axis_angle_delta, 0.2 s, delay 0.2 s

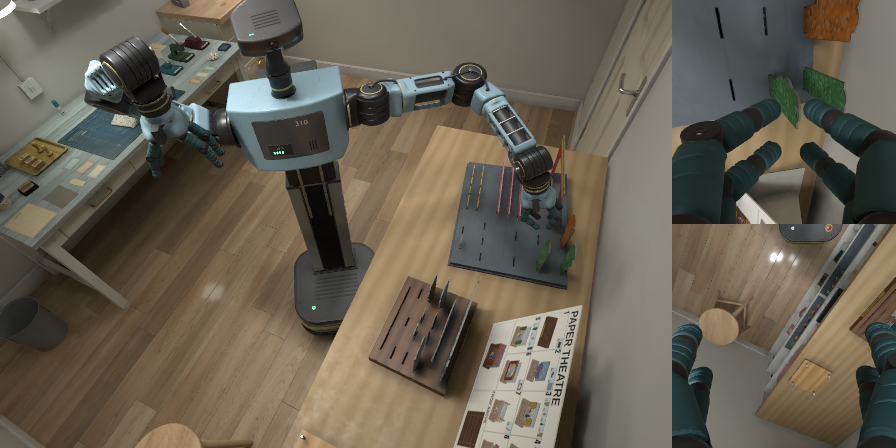R 367 -184 630, 0 0 -100, 0 100 0, 112, tips 19 -66 131, 19 66 131, -19 66 131, -19 -66 131. L 360 662 213, 15 29 -95, 42 85 33, 15, tips 19 21 131, 19 -10 131, -19 -10 131, -19 21 131. Base. Camera 998 146 1162, -61 -5 -79, 8 99 -13

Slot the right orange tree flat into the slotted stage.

right position: 0.0 0.0 0.0; rotation: 0.02 1.00 0.03 0.1; index: 0.0 0.0 0.0; middle: 0.0 0.0 0.0
left position: -3.0 10.6 -2.7; rotation: 0.45 -0.24 0.86 3.1; gripper: 1.5; thumb: 0.0 0.0 -0.1; index: 0.0 -0.1 0.0; middle: 0.0 0.0 0.0; ring: 0.0 -0.1 0.0
base: 0.0 0.0 0.0
